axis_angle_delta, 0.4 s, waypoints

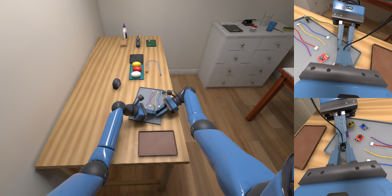R 622 -178 22, -15 84 -52, 98 18 0, 21. L 620 -147 33, 11 -85 -52, -99 -13 0, 2. Camera 109 -15 707, 69 -13 -72, -18 -98 0

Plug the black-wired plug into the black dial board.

right position: 0.0 0.0 0.0; rotation: -0.82 0.20 0.53 0.1; gripper: 0.0
left position: 0.0 -0.1 0.3; rotation: 0.83 0.54 -0.11 0.4; gripper: 0.0
